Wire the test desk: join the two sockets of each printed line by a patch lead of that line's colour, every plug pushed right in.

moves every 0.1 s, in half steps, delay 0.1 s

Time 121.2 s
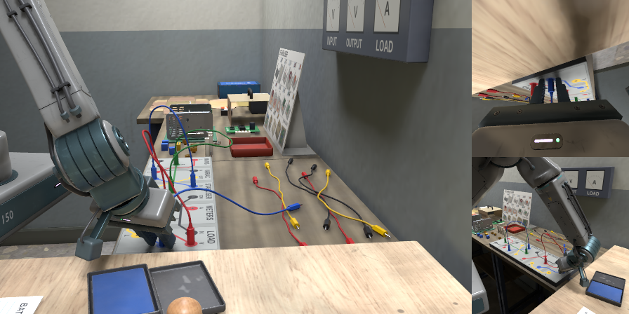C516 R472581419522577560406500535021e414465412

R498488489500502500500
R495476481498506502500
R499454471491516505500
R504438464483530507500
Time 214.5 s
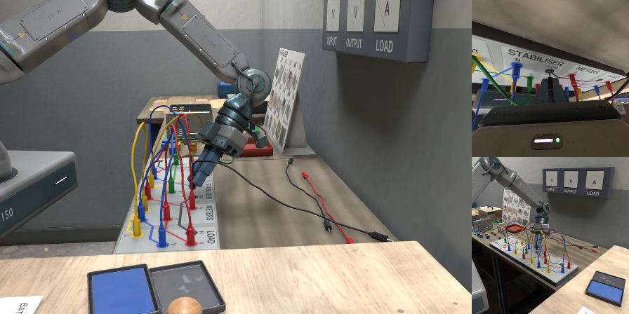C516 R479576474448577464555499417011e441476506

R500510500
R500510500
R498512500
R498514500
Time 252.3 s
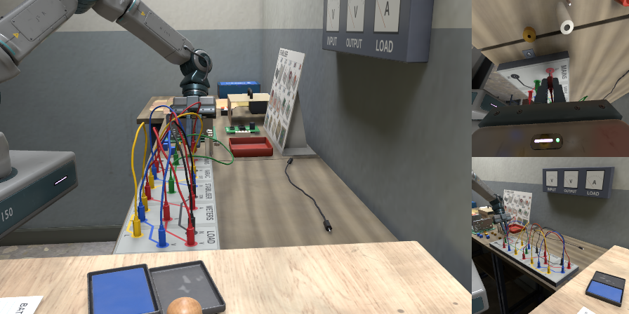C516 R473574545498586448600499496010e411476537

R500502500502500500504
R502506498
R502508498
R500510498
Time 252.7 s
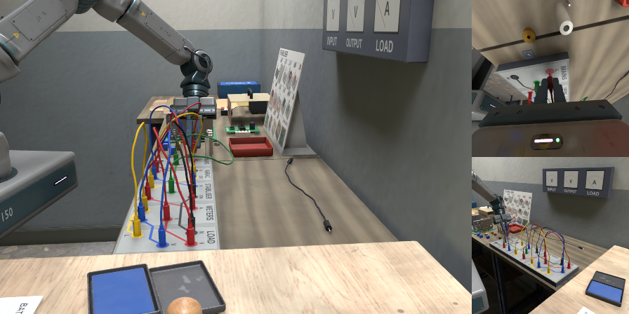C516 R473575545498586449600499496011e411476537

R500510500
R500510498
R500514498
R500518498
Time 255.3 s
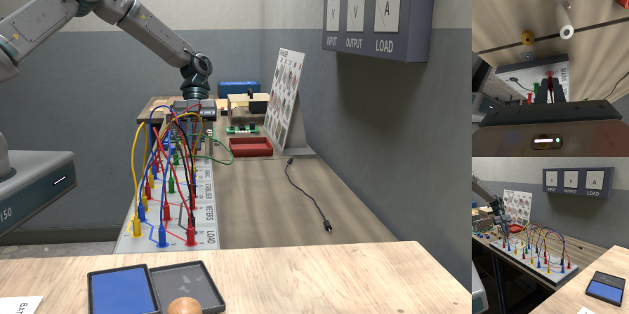C516 R473576545499585448600499496011e412478538

R499510496
hold
hold
hold
R499508496504500503500
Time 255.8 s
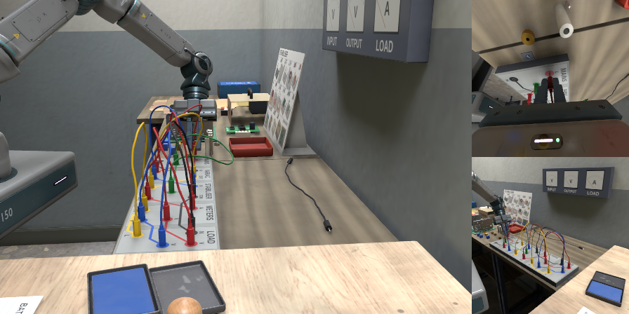C516 R473576545499586449600499496011e412477537

R499504496508500503500
hold
R496506497
R496510497
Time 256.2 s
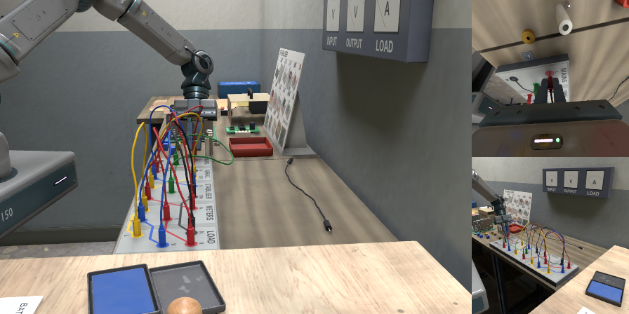C516 R473576545498588453600501496011e412475536

R496514497
R496518497
R496524497
R496528497
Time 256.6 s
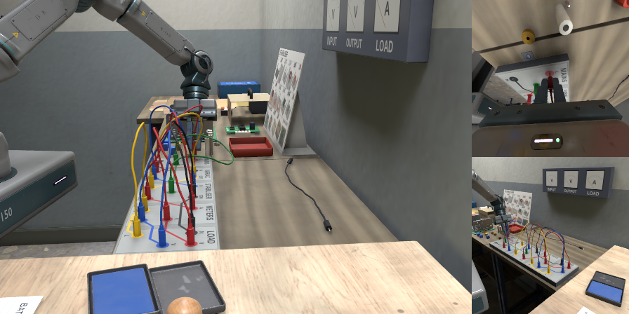C516 R473576545498588452600500496011e412475536

R496532497
R496538497
R496542497
R504502503500500500500
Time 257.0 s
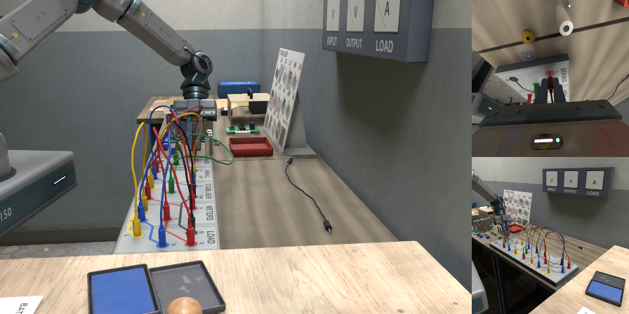C516 R473576545498587451600500496011e412476537

hold
hold
hold
hold
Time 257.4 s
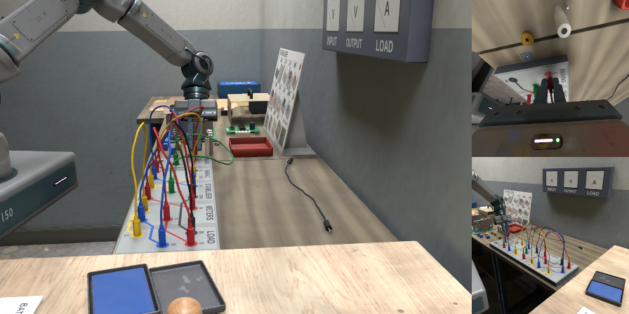C516 R474577545498587451600500496011e412476537

hold
hold
R500498500496500501500
R500496500492500501500
R498496500492500501500
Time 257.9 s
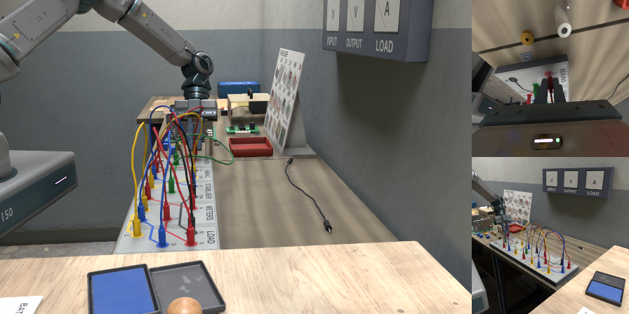C516 R474576545498587450600500496011e412477537

R495498495
R497502493
R499508496
R500512500
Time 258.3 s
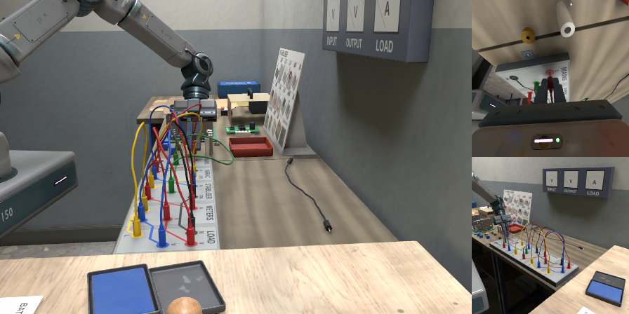C516 R473576545498585447600500496011e412478538

R500512500
R500514502
R500518502
R500518502
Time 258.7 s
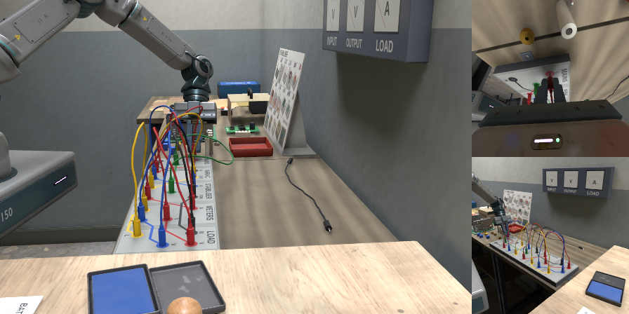C516 R473578544498584446600500496011e412479539

R500520502
R500522502
R500526502
R500530502
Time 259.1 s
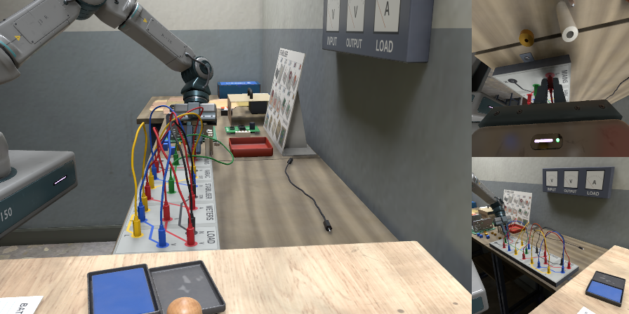C516 R473579544498584446600500496011e412480539

R500534502
R500538502
R500544502
R502502502502500500500
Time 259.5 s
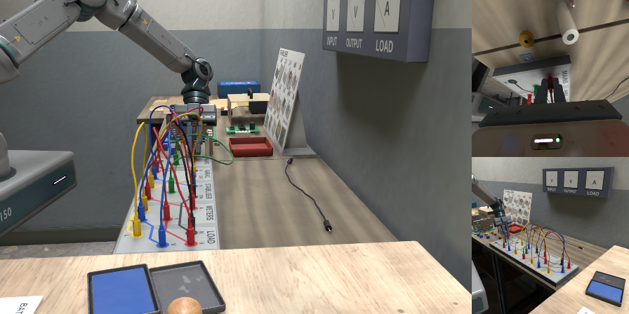C516 R473579544498583445600499496011e412481540

R502496500
R502494500504500501500
hold
hold
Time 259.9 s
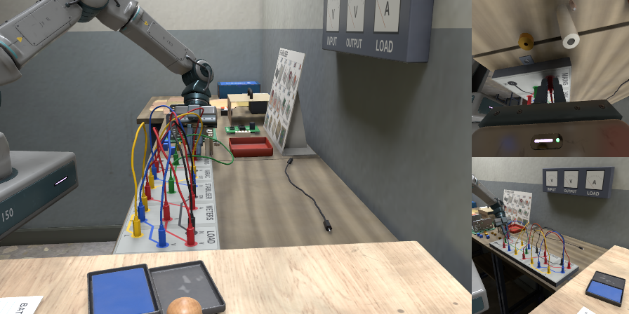C516 R473580545497584445600500496011e412481540

hold
R500496500504500499490
R500500500
R500506500
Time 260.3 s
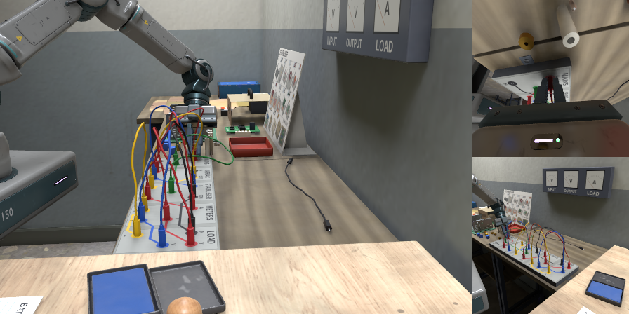C516 R473580545498584446600500496011e412480539

R500512500
R500518500
R500524500
R500530500
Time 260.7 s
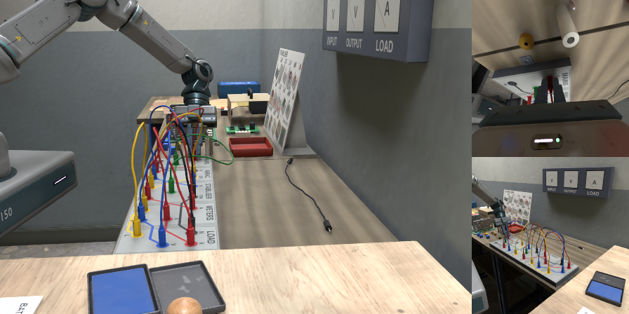C516 R473580545498584446600500495010e413480540

R500534500
R500538500504498501500
hold
hold
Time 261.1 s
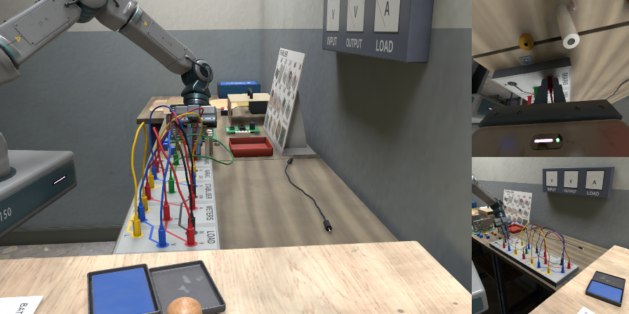C516 R473580545498584445600499496010e413481540

R500540500
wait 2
R502508500506500501500
R500514500506500501513
hold
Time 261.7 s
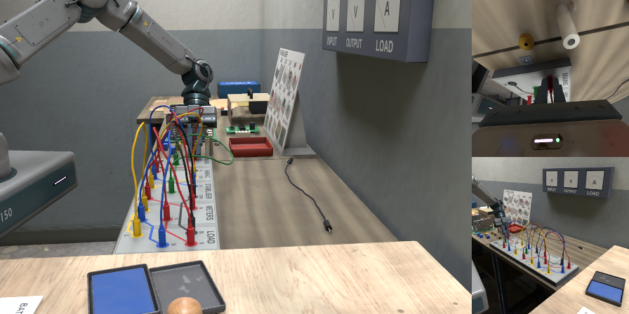C516 R473580545498584445600500495010e412481540

R498510498
hold
R500502500
R501492506502498500500
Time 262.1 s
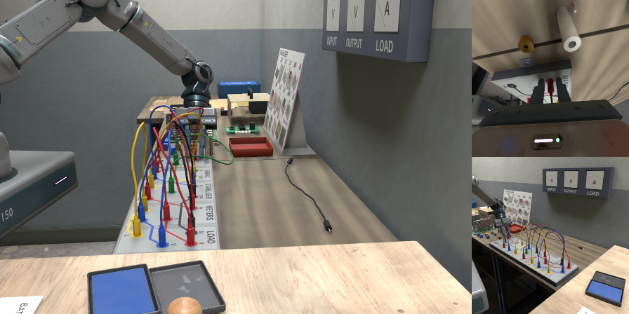C516 R473581545498585447600500496023e413481540

R503478517504496501500
R514454535510486500500
R527438545516474499500
R542440538526456502500
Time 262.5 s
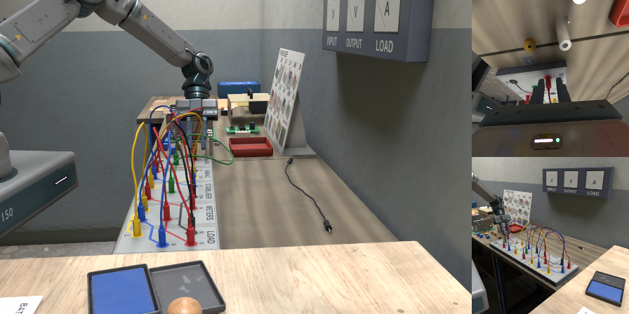C516 R475575550502587451600500503023e412478538

R553454523533442508500
R555468501537436510500
R552480483534434514500
R547490463528434515500
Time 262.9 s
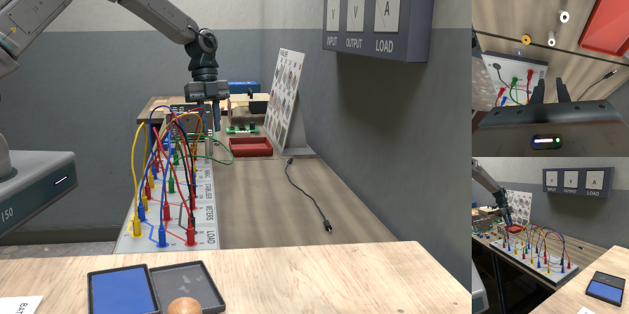C516 R486566553511596476590500543023e414467527

R543498451524436516500
R535502437519436520500
R531504426517436521500
R528508418515436521500
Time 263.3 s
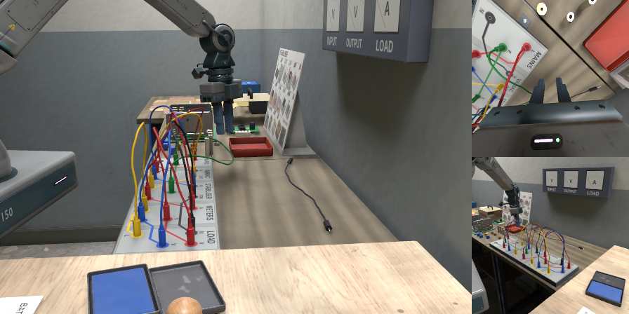C516 R494565542505600496560500580023e425461509

R525510413510438522500
R520514408508436524500
R518514406506436525500
R517516403501436529500
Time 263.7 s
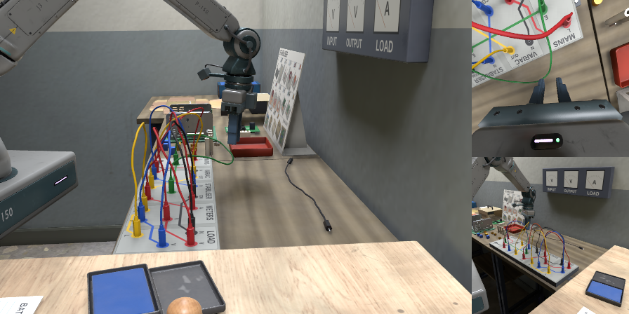C516 R499568523488599503518500598023e436463493

R516516405499434530500
R514516407494434534500
R512516407490434535500
R514516409486432534500
